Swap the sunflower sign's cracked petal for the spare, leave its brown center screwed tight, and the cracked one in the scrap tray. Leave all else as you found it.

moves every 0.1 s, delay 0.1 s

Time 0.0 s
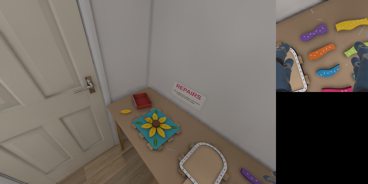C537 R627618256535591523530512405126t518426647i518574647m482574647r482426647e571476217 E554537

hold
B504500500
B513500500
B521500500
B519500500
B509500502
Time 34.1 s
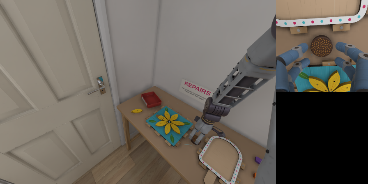C537 R586643336500600500422500437055t518464647i518536647m482536647r482465646e574495301 E515537

R464495531500495500500
R458500538500494500500
R457500539500493500500
R456500539500493501500
R456500539500493501500
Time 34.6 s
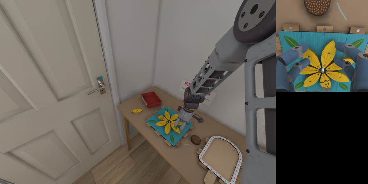C537 R566641354500600500429500429054t518465646i518535647m482535647r482465646e561496306 E515537

R456500539500493500500
R456500539500493500500
R460501535500494501500
R466501530501495501500
R478505520501496500500
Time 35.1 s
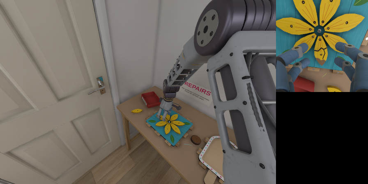C537 R543641374500600499439499421054t518465646i518535647m482535647r482465646e547504315 E515537

R489510510
R497508504
hold
hold
hold
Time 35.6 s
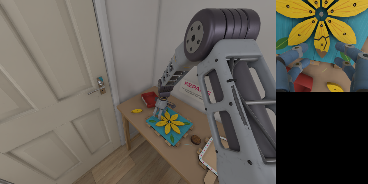C537 R538644378500600500441500420054t518465646i518535647m482535647r482465646e543509318 E515537

hold
hold
hold
hold
R500507499t500503500i500496500m500496500r500503500
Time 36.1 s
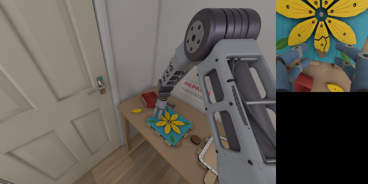C537 R539644378500600500441500420054t518465646i518535647m482535647r482465646e543509318 E515537

R500514499t500505500i500495500m500495500r500505500
R500516500
R500513500t500508499i500488498m500488498r500512498
R500508500t500501500i500499500m500499500r500501500
hold
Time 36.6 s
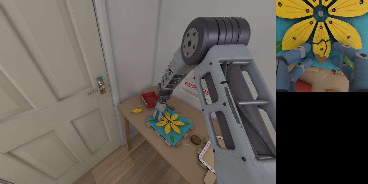C537 R539651378500600500441500420038t518472646i518526646m482527646r482473646e543512321 E515537

Ri500505501r500496501
Ri500505501m500505501
Rt500501501i500500501m500500501r500501501
Rt500504500i500496500m500496500r500504500
Rt500505500
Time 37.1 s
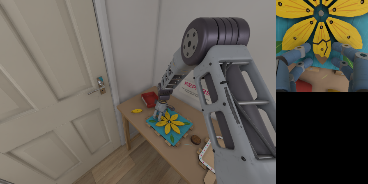C537 R539650378500600500441500420041t518471647i518528646m482528646r482471647e543512321 E515537

Rt500506500i500495500m500495500r500505500
Rt500505500i500496500m500495500r500505500
Rt500500499i500501500r500505500
Rt500499499m500495500r500505500
Rt500499500m500495500r500505500
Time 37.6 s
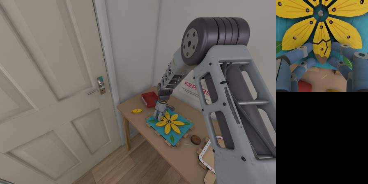C537 R539650378500600500441500420035t518475647i518526646m482522646r482478646e543512321 E515537

Rr500505500
Rm500495500r500505500
Rm500495500r500505500
Rr500505500
Rm500495500r500505500
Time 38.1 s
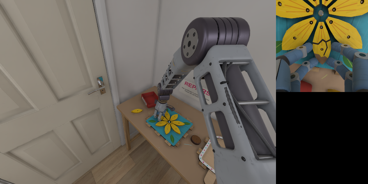C537 R539650378500600500441500420036t518474647i518526646m482516647r482484647e543512321 E515537

Rt500502499i500499500m500498499r500502499
Rt500506498i500493498m500493497r500507497
Rt500509497i500488497m500488495r500511495
Rt500509498i500487497m500487495r500513495
R500498500t500509498
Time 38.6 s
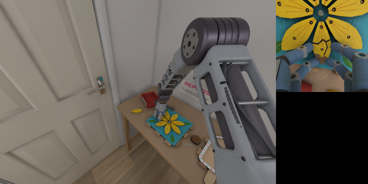C537 R539651378500600500441500420033t518476646i518525646m482514646r482486646e543513321 E515537

R500495500
R500492500t500507498i500490498m500490497r500509497
R500491500t500505498i500492498m500492497r500507497
R500488500
R500486500m500492497
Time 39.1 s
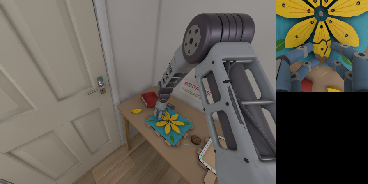C537 R539647378500600500441500420033t519476646i518525646m482514646r482486646e543511320 E515537

R500490500
hold
hold
R500491502500503500500
R499484507500509500500
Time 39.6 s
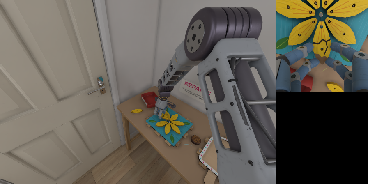C537 R539644378500600500440500420033t519476646i518525646m482514646r482486646e543508318 E515537

R497486518500523500500
R496493530500537500500
R495497538500547500500
R495499542500553501500t500507498i500490497m500490496r500509497
R494501544500556501500t500508498i500488497m500489496r500511497
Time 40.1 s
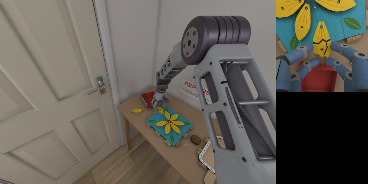C537 R537638393500600500405500469033t519476646i518525646m482514646r482486646e542512321 E515537

R494500545500556500500t500509498i500488496m500488496r500511496
R494500544500556500500
R494500543501556500500
R494501542501554500500
R495501539501549500500
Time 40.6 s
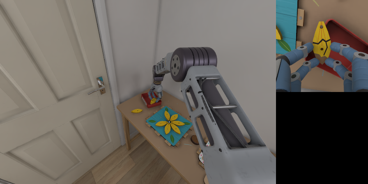C537 R533638416500600500426500567032t519476646i518524646m482514646r482486646e541531331 E515537

R497502529501536500500
R498503518501522500500
R499502508501510500500
Rt500506498i500492498m500493497r500507497
hold
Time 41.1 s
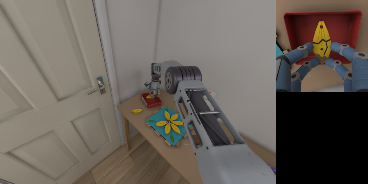C537 R532639427500600500466500594032t519476646i518524646m482514646r482486646e540549337 E515537

hold
R498509500r500507498
R497519499
R498525499499500500500
R500524500
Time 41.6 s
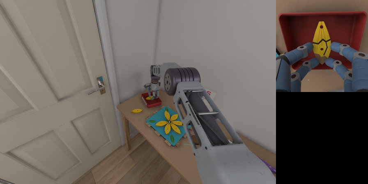C537 R531645427500600500465500594033t519476646i518525646m482514646r482486646e540550338 E515537

R500520501
R500512500
hold
R500501500
hold
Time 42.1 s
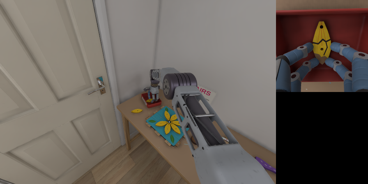C537 R531652427500600500465500594033t519476646i518525646m482514646r482486646e539557339 E515537

Rr500508497
Rt500505499i500493498m500494498r500506498
Rt500502499i500498499m500498499r500502499
R500500500t500499500i500501500m500501500r500499500
hold
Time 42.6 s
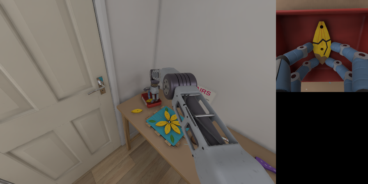C537 R531652427500600500465500594034t519475646i518525646m482515646r482486646e539557339 E515537

R500498500t500499500i500501500m500501500r500499500
R500489500t500499500m500501500r500499500
R500478500t500497500i500503500m500503500r500497500
R498471498t500494500i500506500m500509500r500491500
R495471494m500512500r500488500
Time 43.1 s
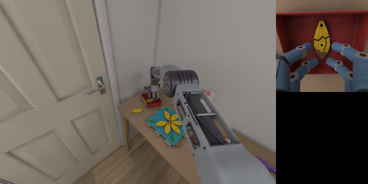C537 R531646427500600500465500594039t519472646i518528646m482517646r482483646e539553338 E515537

R486479486500502500500t500498500m500511500r500489500
R477489477500504500500i500500501
R468496468500505500500t500501500
R463499463500506500500i500498500
R460500461500507500500i500498500r500499500
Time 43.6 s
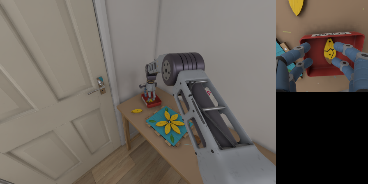C537 R519638415500600500471500596046t519469646i518531647m482529646r482471646e534535333 E515537

R461500461499507501500
R465500465499506501500
R471502471500504500500
R481507481500503500500
R491511491
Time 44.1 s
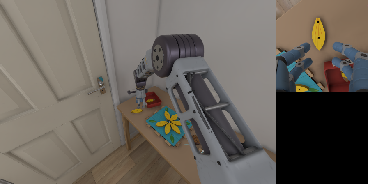C537 R501638397500600501481499598044t519469646i518530647m482530646r482470646e524521323 E515537

R498509498
hold
hold
hold
R500511499t500499500i500502500m500502500r500498500
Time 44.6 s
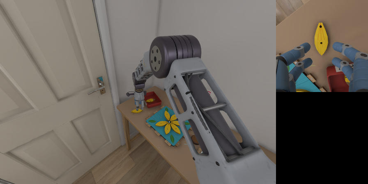C537 R500641396500600500482500598044t519469646i518530647m482530646r482470646e522522323 E515537

R501520499
R501523499
R500519500
R500516500
R500512500
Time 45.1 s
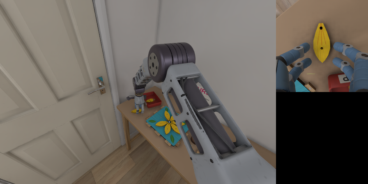C537 R500651395500600500482500598047t519469646i518531647m482531646r482468646e522527326 E515537

R500507500
hold
hold
Rt500503500i500497500m500497500r500503500
Rt500505500i500495500m500496500r500504500
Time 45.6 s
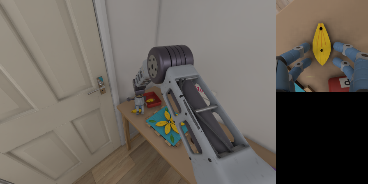C537 R500653395500600500482500598046t519469646i518531646m482531646r482468646e521529327 E515537

hold
Rt500504500i500495500m500496500
Rt500504500i500495500m500496500r500504500
Rt500504500m500496500
Rt500504500i500496500m500496500r500504500
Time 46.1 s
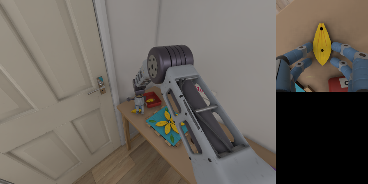C537 R500653395500600500482500598035t519475646i518527646m482526646r482470646e521529327 E515537

Rt500499500i500501500m500496500r500504500
Rm500496500r500504500
Rm500496500r500504500
Rm500496500
Rm500496500r500504500
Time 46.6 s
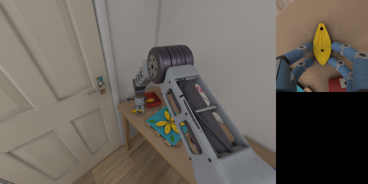C537 R500653395500600500482500598036t519475646i518527646m482520646r482475646e521529327 E515537

Rm500496500
Rm500496500r500504500
Rm500496500
Rm500496500r500504500
Rm500496500
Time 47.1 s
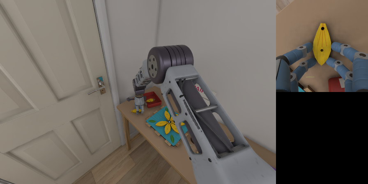C537 R500653395500600500482500598036t519475646i518527646m482516646r482479646e521529327 E515537

Rm500496500r500503500
Rm500501500r500504500
Rm500501500
Rt500503499i500496499m500496498r500503499
Rt500506499i500490498m500490497r500508498
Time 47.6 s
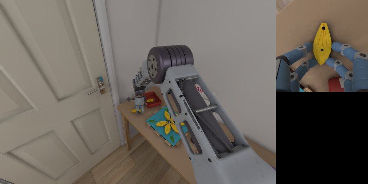C537 R500653395500600500482500598037t519475646i518527646m482515646r482482646e521529327 E515537

Rt500509498i500486497m500486495r500512496
R500502500i500488497
R500500500m500489496
R500495500i500490497r500511496
R500486500
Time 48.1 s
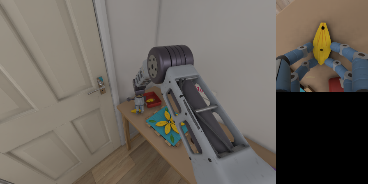C537 R500653395500600500482500598032t519476646i518524646m482513646r482483646e521529327 E515537

R500474500500499500500t500505499i500494499m500493498r500507498
R503471499500495500500
R507474497500489500500t500506498
R514483494500477499500i500493498
R522492490499462499500
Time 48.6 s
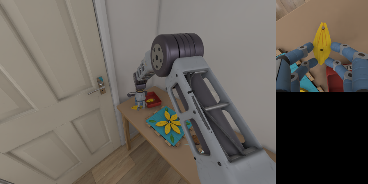C537 R502640394500600500470500595033t519476646i518525646m482513646r482483646e523521323 E515537

R528498488499452500500
R530500487500448500500t499507498i500490497m500490496r500509497
R530500487500447500500i500489497m500489496r500510496
R530500487500447499500t500508498m500488495r500511496
R530500487500447499500i500489497
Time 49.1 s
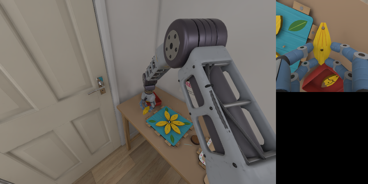C537 R518639388500600500406500534032t518476646i518525646m482513646r482483646e531513320 E515537

R530500486499447500500
R530500486499447500500
R530500487500447499500
R526502489500453499500
R520508491500464500500
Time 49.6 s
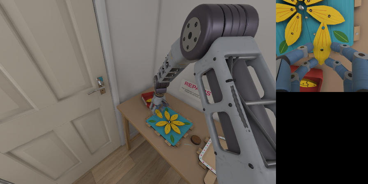C537 R534639380500600500420501441032t519476646i518525646m482513646r482483646e540507317 E515537

R513515494500477500500
R506520497500489500500
R502518499t499507498i500491498m500491497r500508497
Rt499505498i500493498m500493497r500506498
hold
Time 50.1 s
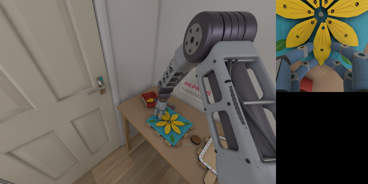C537 R539647378500600500440500420032t519476646i518525646m482513646r482483646e543510319 E515537

hold
R499501500500495500500
R499503499499492500500
R500505499499494500500
R500506500
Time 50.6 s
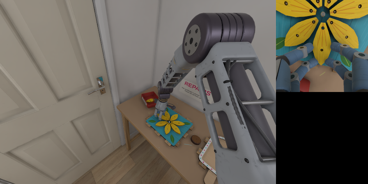C537 R539648378500600500446500416033t518476646i518525646m482513646r482483646e543511320 E515537

R500507500
R500507500
hold
hold
R500501500
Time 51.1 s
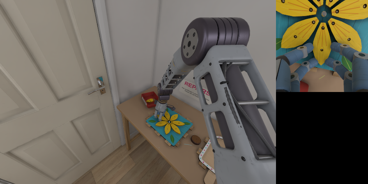C537 R539651378500600499447500415033t518476646i518525646m482513646r482483646e543513321 E515537

hold
hold
Rt500507498i500492498m500491497r500508497
Rt500503499i500496499m500495499r500504499
Rt500499500i500499500m500499500r500500501
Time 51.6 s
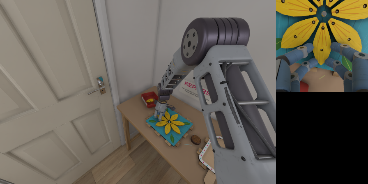C537 R539651378500600499447500415033t518476646i518525646m482513646r482483646e543513321 E515537

R500500500i500501500m500501500r500499500
Rt500499500i500501500
R500494500i500501500m500501500r500499500
R501484499t500499500i500501500m500501500r500498500
R507479494500501500500t500495500i500505500m500505500r500495500
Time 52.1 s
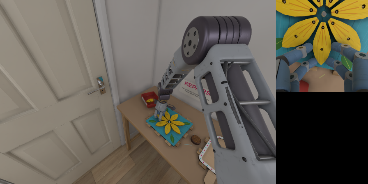C537 R539649378500600500447500415036t518474646i518526646m482515646r482482646e543512321 E515537

R516483486500502500500m500510500r500490500
R527490477500503500500t500497500i500503500m500513500
R537496467500504500500r500493500
R544499461500505500500t500501500i500499500
R546500460500505499500
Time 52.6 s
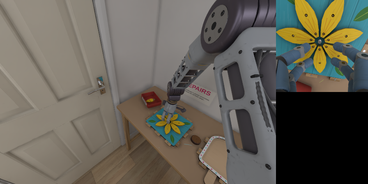C537 R552642366500600500442500418045t518470646i518531646m482528646r482472646e550503313 E515537

R545501460500505499500
R545501460500506500500
R545500460499506500500
R544500461499505500500
R538500466500504499500
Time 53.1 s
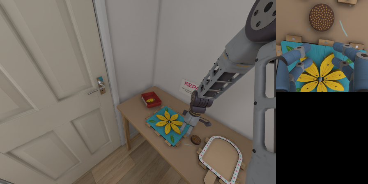C537 R577643344500600500434500425043t518470646i518530646m482529646r482470646e565495304 E515537

R529500475500503499500
R517500485
R507500493499501500500
hold
hold
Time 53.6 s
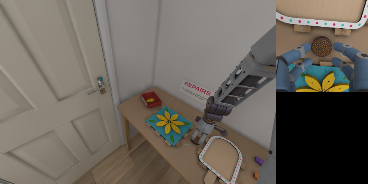C537 R588642334500600500431500428043t518470646i518530646m482529646r482470646e574493299 E515537

hold
R500505500t500496500i500504500m500505500r500496500
R500510500t500493500i500507500m500508500r500493500
R500513501
R500512501
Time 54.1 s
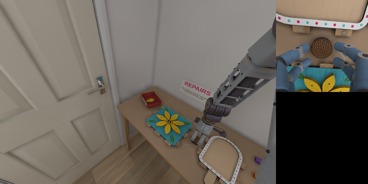C537 R588645334500600500431500428052t518466646i518534646m482534646r482466646e575495301 E515537

R500514500
R500515500
R500510500
hold
hold
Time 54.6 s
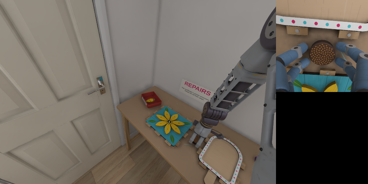C537 R588651334500600500431500428057t518464646i518536646m482537646r482464646e577499305 E515537

Rt500503500i500497500m500497500r500503500
R501501499t500507500i500493500m500493500r500507500
Rt500505500i500494500m500490500r500505500
R500501499t500504500m500495500r500505500
Rt500504500i500496500m500496500r500504500
